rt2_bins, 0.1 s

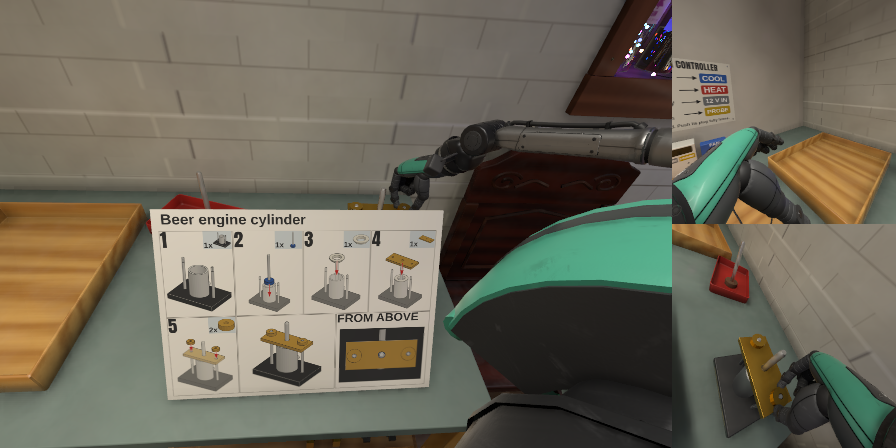R 404 -546 142, -1 0 -100, 100 0 -1, 10, tips 11 30 124, 20 65 126, 7 45 70, -10 41 63, -21 39 57. L 485 249 204, 61 -41 -67, -78 -48 -41, 96, tips 15 12 123, 21 -106 124, 4 -106 125, -13 -107 122, -28 -104 102. Base. Head -41 37. Camera 107 -57 555, 54 -53 -66, -65 -75 6

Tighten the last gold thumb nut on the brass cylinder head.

0 128 128 128 128 128 128 255 128 128 128 128 128 128 128 128 128 128 128 128 128 128 128 128 128 128 128 128 128 0 128 128 128 128 128 128 128 128 128 128 128 128 128 128 128 128 128 128 128 128
